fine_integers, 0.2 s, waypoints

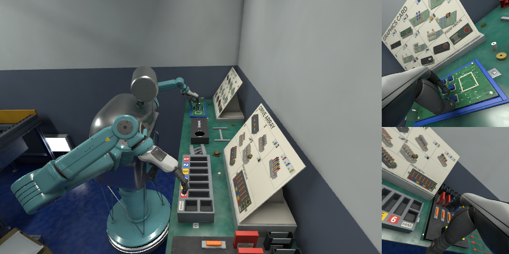R 339 -419 241, 0 0 -100, 94 -35 0, 96, tips 15 -12 123, 21 106 124, 4 106 125. L 391 568 53, 0 0 -100, -95 -33 0, 12, tips 15 -28 124, 15 -66 126, 6 -44 74. Base. Camera 440 -841 701, -5 86 -52, 100 4 -3
33911,-41941,24079,25778,17927,19,9600,1504,-1205,12307,2122,10566,12424,405,10634,12532,39077,56774,5314,25568,-18244,-9,1186,1473,-2796,12421,1487,-6573,12554,613,-4391,7412,0,0,0

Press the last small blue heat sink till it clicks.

33917,-41939,24068,25779,17928,18,9600,1500,-1198,12308,2123,10560,12426,403,10630,12534,38996,56813,4666,24570,-19565,-13,1152,1487,-2802,12421,1441,-6572,12513,605,-4388,7419,-4,-5,0
